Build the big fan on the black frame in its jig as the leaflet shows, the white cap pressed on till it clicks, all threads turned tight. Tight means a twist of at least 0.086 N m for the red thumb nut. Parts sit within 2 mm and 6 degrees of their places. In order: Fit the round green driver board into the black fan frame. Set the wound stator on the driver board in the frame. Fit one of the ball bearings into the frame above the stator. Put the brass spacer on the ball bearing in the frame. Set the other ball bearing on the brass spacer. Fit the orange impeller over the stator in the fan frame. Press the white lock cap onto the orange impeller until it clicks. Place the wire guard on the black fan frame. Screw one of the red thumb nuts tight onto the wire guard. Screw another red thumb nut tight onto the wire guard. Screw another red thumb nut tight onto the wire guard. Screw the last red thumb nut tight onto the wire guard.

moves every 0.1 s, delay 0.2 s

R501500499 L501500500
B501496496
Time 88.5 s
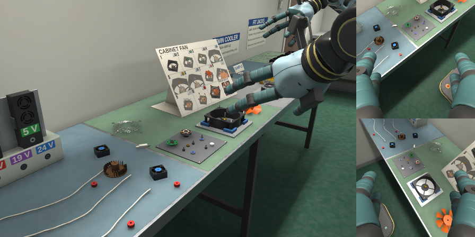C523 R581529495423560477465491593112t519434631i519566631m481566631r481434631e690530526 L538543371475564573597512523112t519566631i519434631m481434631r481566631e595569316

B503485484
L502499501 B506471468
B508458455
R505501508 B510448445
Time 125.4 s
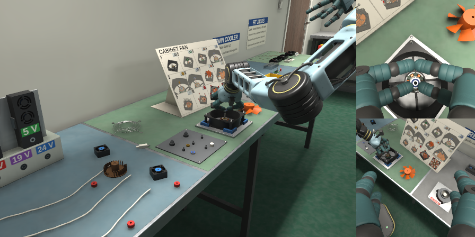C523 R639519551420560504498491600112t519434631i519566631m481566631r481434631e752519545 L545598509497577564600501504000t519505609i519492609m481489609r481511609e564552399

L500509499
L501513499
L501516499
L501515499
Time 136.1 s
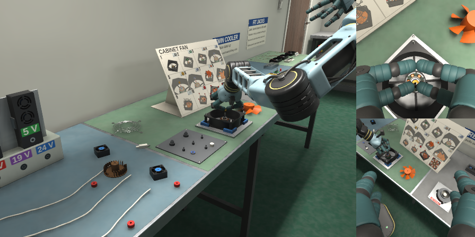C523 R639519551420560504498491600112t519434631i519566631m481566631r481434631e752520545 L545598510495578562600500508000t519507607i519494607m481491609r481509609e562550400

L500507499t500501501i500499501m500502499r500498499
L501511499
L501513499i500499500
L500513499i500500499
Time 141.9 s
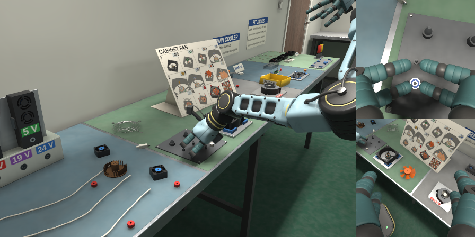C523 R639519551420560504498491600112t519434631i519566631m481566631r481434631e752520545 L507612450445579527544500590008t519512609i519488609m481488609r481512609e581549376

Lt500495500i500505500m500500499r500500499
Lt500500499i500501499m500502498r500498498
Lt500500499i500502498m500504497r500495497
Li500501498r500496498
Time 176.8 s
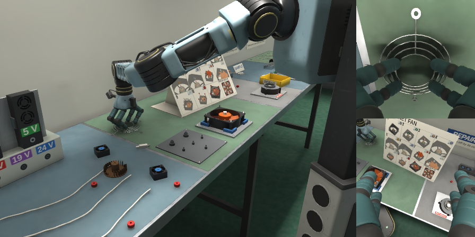C523 R608519549425560527527491596112t519434631i519566631m481566631r481434631e714519510 L451615499500600500556500583036t519526611i519474611m481474611r481526610e486544432

L501502499500498500500t500497498i500506497m500506497r500494497
Lt500495497i500508496m500508496r500493496
Lr500493496
hold
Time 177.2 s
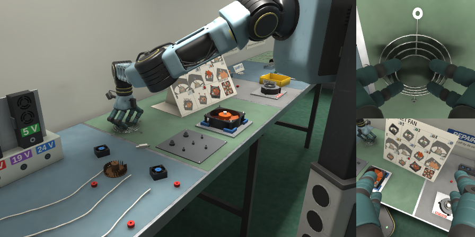C523 R608519549425560527527491596112t519434631i519566631m481566631r481434631e714519510 L451615499500600500555500583033t519524609i519475610m481475609r481524609e486544433

Li500506497m500506497r500494497
Lt500496498
Li500505498m500505498r500495498
L500500499t500497499r500496498
L500490499
L501478499501500500500
L501460501504502502500i500504499m500504499r500497499
L503447503507505503500t500498499i500503499m500503499e491478480
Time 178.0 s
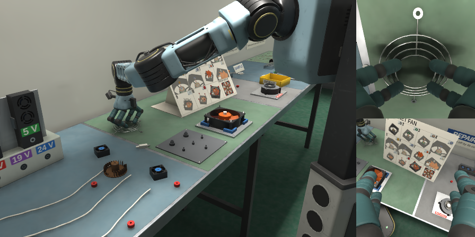C523 R607519549425560527527491596112t519434631i519566631m481566631r481434631e714519510 L451614499500600500554500584033t519524609i519475609m481475609r481524609e486544432

L504441511511509505500t500497499i500504499m500504499
L506442521513511506500i500505498m500505498r500496498
L508449532515512506500r500495498
L510459539514512505500t500496498
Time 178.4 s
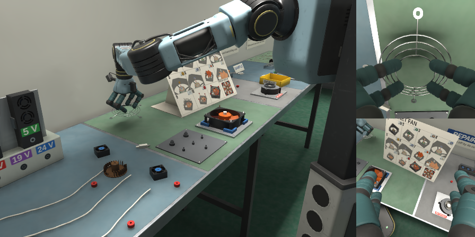C523 R607519549425560527527491596112t519434631i519566631m481566631r481434631e714519510 L452597501496600509560495580033t519524609i519475610m481475609r481524609e483537426

L509469537511509504500i500506497
L507478530
L505486518503502501500
Lt500497499i500504498m500504498r500497498
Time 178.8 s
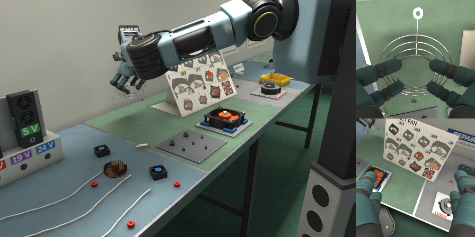C523 R607519549425560527527491596112t519434631i519566631m481566631r481434631e714519510 L454583514492597524570488570033t519524609i519475610m481475609r481524609e482534427

hold
L501499498501500500500
hold
hold
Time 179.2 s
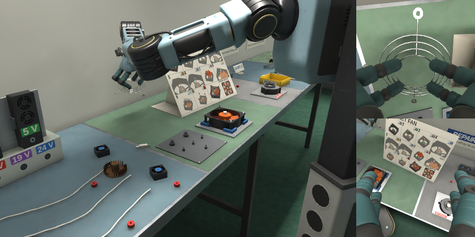C523 R607519549425560527527491596112t519434631i519566631m481566631r481434631e714519510 L455581518492596526571487569033t519524609i519475610m481475609r481524609e482535430

hold
B499500501
B492496509
B480489524
B467481541
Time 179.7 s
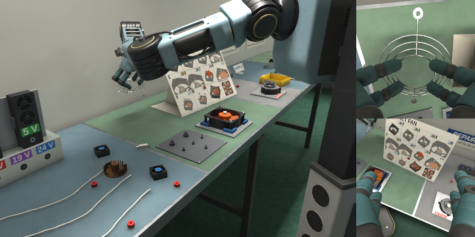C523 R607519549425560527527491596112t519434631i519566631m481566631r481434631e714519510 L455581517492596526571487569033t519524609i519475610m481475609r481524609e482535430

L505495495 B457476553
B452473558
B452473558
B457475553
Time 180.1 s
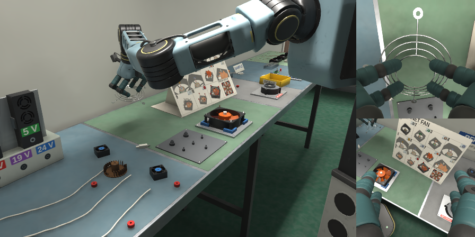C523 R605519539422560518516491598112t519434631i519566631m481566631r481434631e716519511 L457581491489596525563487577033t519524609i519475610m481475609r481524609e494535406

B466481542
B479488526
hold
hold
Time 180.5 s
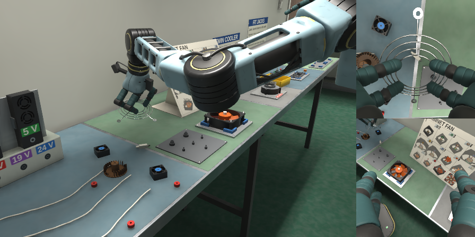C523 R607519522420560506501491600112t519434631i519566631m481566631r481434631e718520514 L468580452485596524550487585033t519524609i519475610m481475609r481524609e516536376

hold
hold
hold
hold
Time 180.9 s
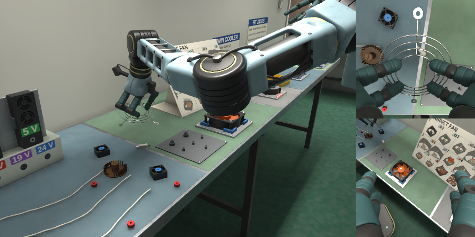C523 R606519522420560505499491600112t519434631i519566631m481566631r481434631e719519514 L468581450485596523549487586033t519524609i519475610m481475609r481524609e519535373

hold
hold
hold
hold
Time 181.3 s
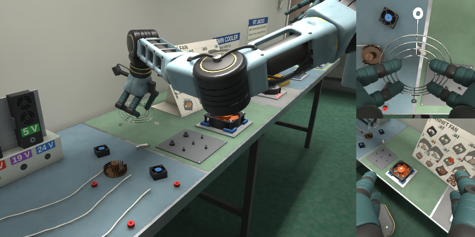C523 R607519521420560505499491600112t519434631i519566631m481566631r481434631e719519514 L469580449485596523549487586033t519524609i519475610m481475609r481524609e519535373

hold
hold
L511499506500501500500
L520500514500502500500
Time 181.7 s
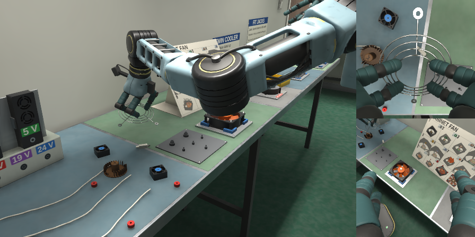C523 R606519522420560505499491600112t519434631i519566631m481566631r481434631e719519514 L468581449485596523549487586033t519524609i519475610m481475609r481524609e519535373

L534501524500506500500
L543501530501510500500
L551501535503515500500
L553501536506518502500i500505498r500496498
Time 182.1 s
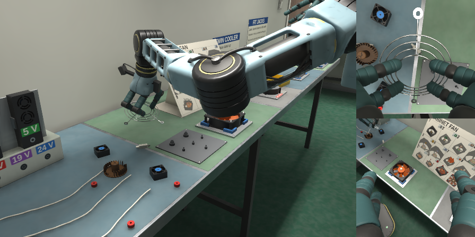C523 R606519522420560505499491600112t519434631i519566631m481566631r481434631e719519514 L474581453485596523551487585033t519524609i519475610m481475609r481524609e519536374

L554501537508519503500m500505498r500495498
L554501536509519504500t500496498i500506497e506516509
L555501538506520505500
L556502539502520505500
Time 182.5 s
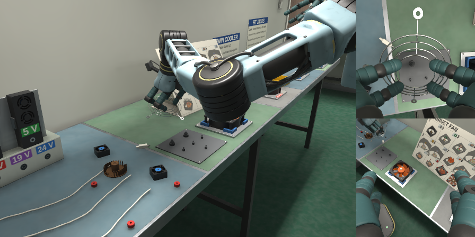C523 R606519522420560505499491600112t519434631i519566631m481566631r481434631e719519514 L492582466488594531567485573033t519524609i519475610m481476609r481524609e520540376

L557501541495520504500t500497499i500505498r500496498
L557501541489520502500i500504498m500504498
L556501541483520500500
L554502540480520499500
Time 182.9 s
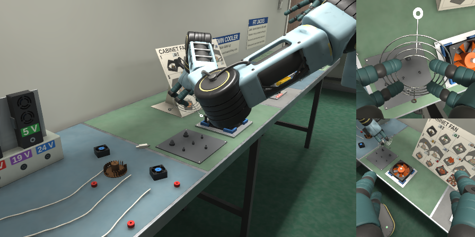C523 R606519522420560505499491600112t519434631i519566631m481566631r481434631e719519514 L511582480491593536583487555033t519524609i519475610m481475609r481524609e522546385

L553506539479520499500
L551513538480519499500i500505498m500505498e526497574
L546524533484517499500r500495498e529500560
L538533527490513499500t500496498i500506497e528503543
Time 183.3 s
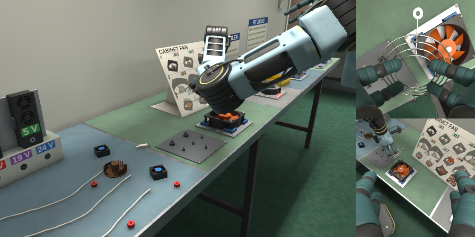C523 R606519522420560505499491600112t519434631i519566631m481566631r481434631e719519514 L530584494498599516594497535033t519524609i519475610m481475609r481524609e525548411

L525535516495509500500e521506524
L513532508
L505521501
hold
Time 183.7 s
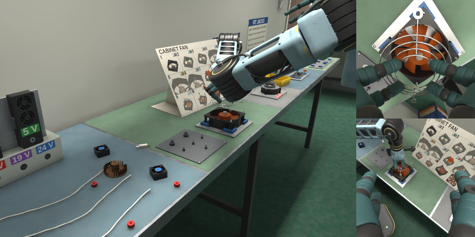C523 R607519522420560505500491600112t519434631i519566631m481566631r481434631e719519514 L544594504500600499598500519033t519524609i519475610m481475609r481524609e535549428

Lt500497499i500505498r500496498
Li500504498m500504498r500497498
L500500499
hold
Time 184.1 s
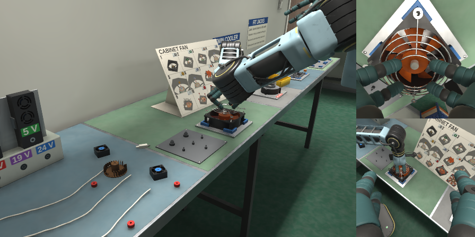C523 R606519522420560505499491600112t519434631i519566631m481566631r481434631e719519514 L545599504499600500599501517033t519524609i519475610m481475609r481524609e536550429

L499500499
L499501498
L499505498
L499509498
L500511499
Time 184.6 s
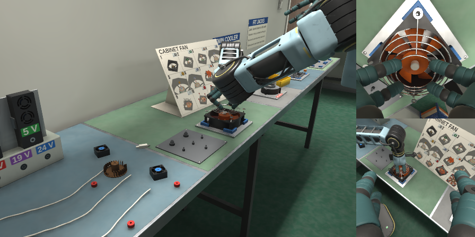C523 R607519522420560505499491600112t519434631i519566631m481566631r481434631e719519514 L545599504499600500598501517033t519524609i519475610m481475609r481524609e536550428

L500510499
L500507499
hold
hold
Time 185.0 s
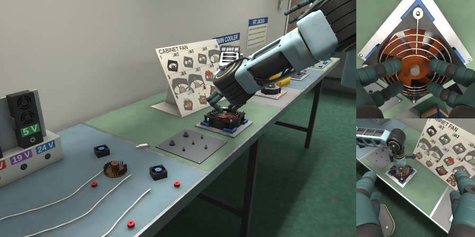C523 R606519522420560505499491600112t519434631i519566631m481566631r481434631e719519514 L545603504500600500598500517033t519524609i519475610m481475609r481524609e537551428

Lr500496498
Li500505498m500505498
Li500504499m500504499
L500499499t500499500i500502500m500502500r500498500
L500498499t500502502i500499502m500499502r500502502
L500497499t500504503i500497503m500497503r500504503
Lt500504503m500496503r500504503
Li500497502
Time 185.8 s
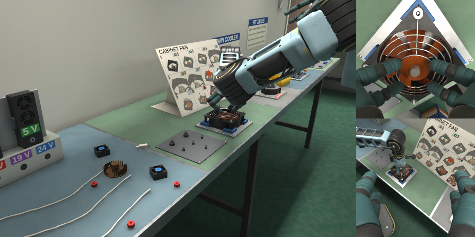C523 R606519522420560505499491600112t519434631i519566631m481566631r481434631e719519514 L545603504499600500598501517034t519525610i519475610m481475610r481524610e537551428

L500500498r500503501
Lt500502501r500503501
L500499498t500502501i500498501m500498501r500503501
L500490498
L498480495500499500500t500502501r500502501
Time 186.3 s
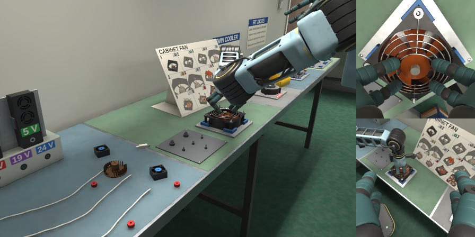C523 R607519522420560505499491600112t519434631i519566631m481566631r481434631e719519514 L545603504499600500598501517039t519528612i519472612m481473612r481528612e537551428

L491471483500495500500t500501500r500501500
L482470468501489500500t500499499i500500499m500500499r500500499
L475476454502480500500i500501499e473497458
L471484447503472501500e473498447
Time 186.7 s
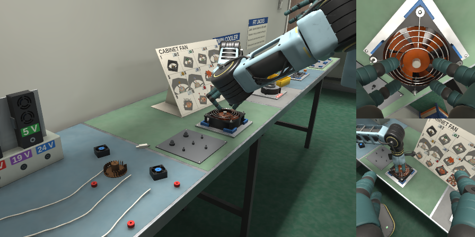C523 R607519522420560505499491600112t519434631i519566631m481566631r481434631e719519514 L544597503499600500598500519042t519529613i519471613m481471613r481529613e535550427

L471492445506465502500
L472497447509462502500
L474499449513462502500
L475501451516463502500
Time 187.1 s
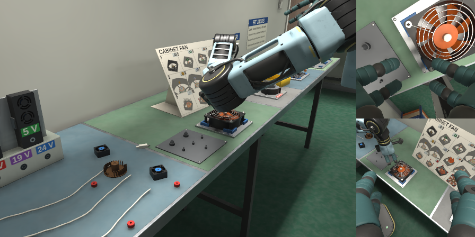C523 R606519522420560505499491600112t519434631i519566631m481566631r481434631e719519514 L535591487498600505588500547040t519528612i519472612m481472612r481528612e526550410

L476501452518464502500
L476501453519465501500
L476500453520465499500
L475500452521466497500
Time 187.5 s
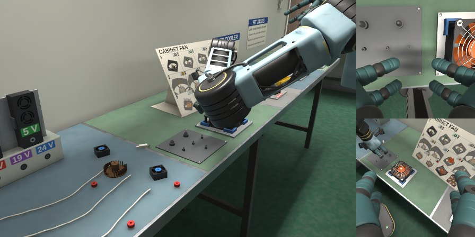C523 R606519522420560505499491600112t519434631i519566631m481566631r481434631e719519514 L526591470490597520559490580040t519528612i519472612m481472612r481528612e522547384

L477500454521468495500
L479499456521470492500e497374482
L480499456519470488500
L476499450518468484500
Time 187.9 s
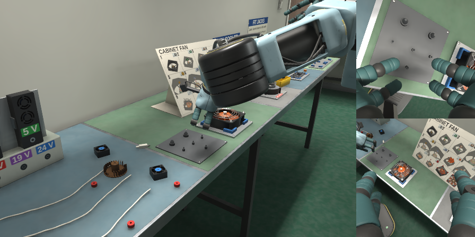C523 R606519522420560505499491600112t519434631i519566631m481566631r481434631e719520514 L516591454479590538521467592040t519528612i519472612m481472612r481528612e521522359

L473499446515466480500
L472499444512465478500
L472500445507465476500
L472500448503465476500
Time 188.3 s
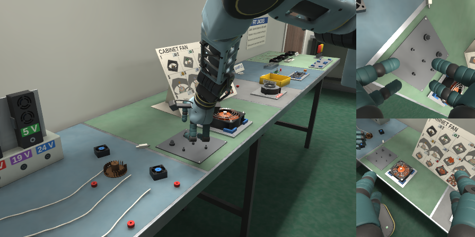C523 R606519522420560505499491600112t519434631i519566631m481566631r481434631e719519514 L508591439477584549481447583040t519528612i519472612m481472612r481528612e525491357

L472499452499465476500
L473498456497466477500e492456575
L475499459494467478500e491469584
L477499460493467479500e491486575
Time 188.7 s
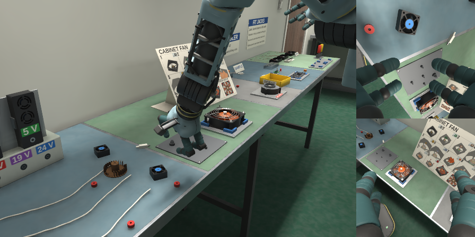C523 R606519521420560505499491600112t519434631i519566631m481566631r481434631e719520514 L498591420482587545435455561040t519528612i519472612m481472612r481528612e528477362

L478500458491466480500e492498559
L477499456490465482500e492507542
L476501454490464484500e490513530
L475503453490462486500e488519526
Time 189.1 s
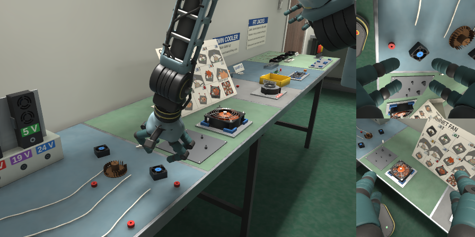C523 R606519522420560505499491600112t519434631i519566631m481566631r481434631e719520514 L489591405490594532407479531040t519528612i519472612m481472612r481528612e525469388

L474509452492462490500
L473516452493463493500
L476527456496469496500
L480537462498476498500
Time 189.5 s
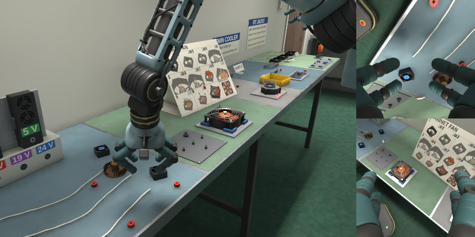C523 R606519522420560505499491600112t519434631i519566631m481566631r481434631e719520514 L480592389496598518401498489040t519528612i519472612m481472612r481528612e521475397

L488539474499485500500
L494535485499491501500
L498523494
L500511498
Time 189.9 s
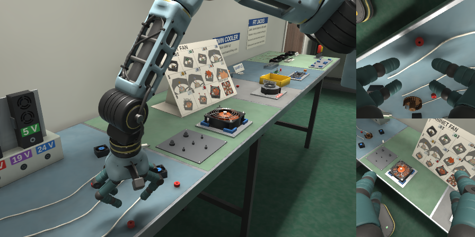C523 R606519522420560505499491600112t519434631i519566631m481566631r481434631e719520514 L472603376496599513409502459040t519528612i519472612m481472612r481528612e515489395

hold
hold
hold
L501502500t500498498i500502498m500502498r500498498
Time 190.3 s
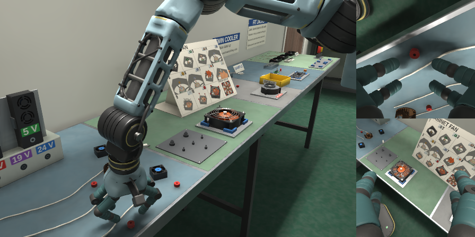C523 R606519522420560505499491600112t519434631i519566631m481566631r481434631e719520514 L471610374495599513410501456040t519528612i519472612m481472612r481528612e513494393

L501505501500501501500t500491497i500509497m500509497r500491497
L501507501t500490497i500509497m500509497r500490497
L501508501t500501500i500500499m500500499r500500499
L501509501t500497498i500505497m500505497r500495497
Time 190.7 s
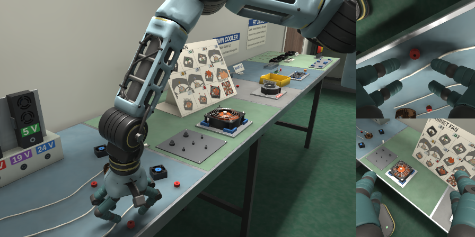C523 R606519522420560505499491600112t519434631i519566631m481566631r481434631e719520514 L471610375494599513410500456034t519525610i519475611m481475611r481525610e513495393

L501509500t500498499i500502499m500502499r500498499
L501507500t500495498i500506498m500506498r500495498
L501505500t500496498i500506497m500506497r500494497
L501503500t500496498i500506497m500506497r500494497
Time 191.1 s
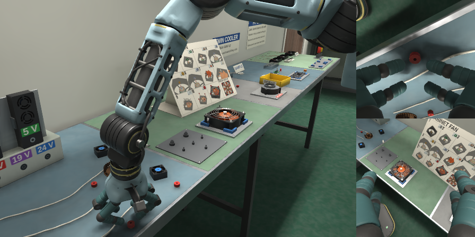C523 R606519522420560505499491600112t519434631i519566631m481566631r481434631e719520514 L471613375494599513410500456025t519521609i519479609m481479609r481520608e513497392

Lt500500501i500500501m500500501r500500501
Lt500501502i500498503m500498503r500502503
Lr500503503
hold
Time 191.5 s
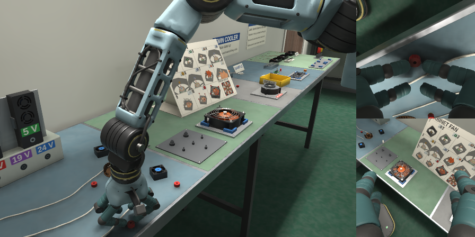C523 R606519522420560505499491600112t519434631i519566631m481566631r481434631e719520514 L471615375494599513410500456015t519516608i519485607m481485607r481515607e512498392

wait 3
L501499500
hold
hold
L501499500501499500500t500495500i500505500m500505500r500495500
hold
L501499500500498500500t500495500i500505500m500505500r500495500
Lt500495500i500505500m500505500r500495500
L502499499t500501500i500500499m500505500r500495500
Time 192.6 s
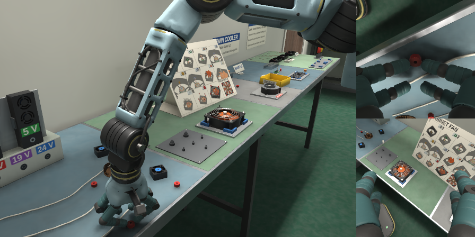C523 R606519522420560505499491600112t519434631i519566631m481566631r481434631e719520514 L471615375494599513410500456011t519513609i519486609m481486609r481514609e512498391

L502499499500499500500i500499499m500505500r500495500
L501500499500498500500m500505500r500495500
Lt500499499i500502499m500501499r500499499
Lt500496498i500505497m500503497r500498497
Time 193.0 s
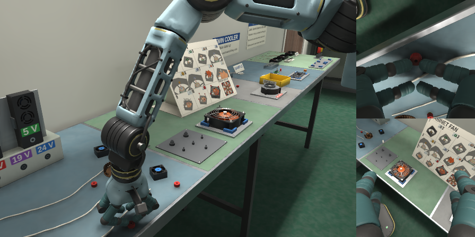C523 R606519522420560505499491600112t519434631i519566631m481566631r481434631e719520514 L471615375494599512411500454008t519512609i519488609m481492609r481508609e513498392

Li500505498
hold
Li500504498r500497498
Lt500497499i500505497m500503498
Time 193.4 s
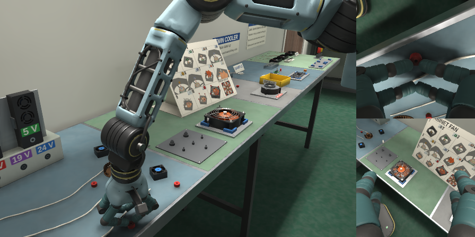C523 R606519522420560505499491600112t519434631i519566631m481566631r481434631e719520514 L471615375493599512412500453006t519511608i519489608m481494608r481507608e512498392

L501498500r500496498
L501488500t500496498i500506496m500504497
L502476501501500501500
L502461504502499502500e509466503
